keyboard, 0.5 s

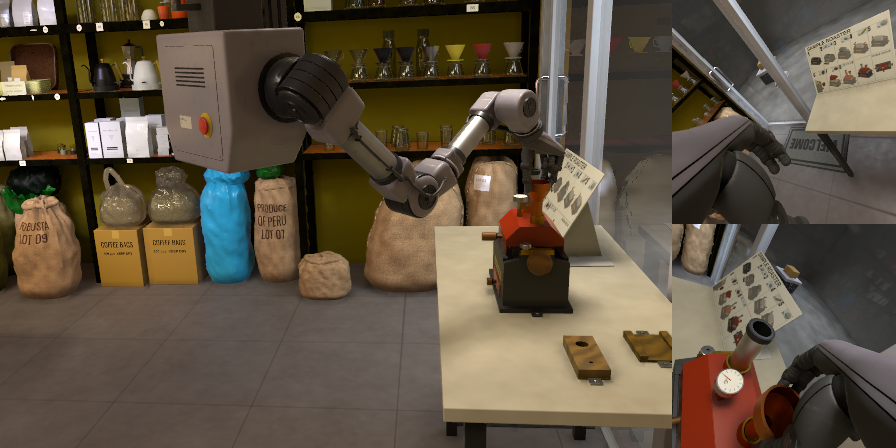R 466 366 1560, 0 100 0, 79 0 61, 51, tips 15 13 124, 23 79 125, 5 79 125, -12 42 56, -28 40 51. L -78 230 1973, 0 100 0, -79 0 -61, 55, tips 15 -12 124, 24 -82 125, 5 -82 125, -11 -40 66, -27 -38 59. Base. Camera 662, -1 27 96, 100 5 0

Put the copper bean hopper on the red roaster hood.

R> f12 x15 L> x1
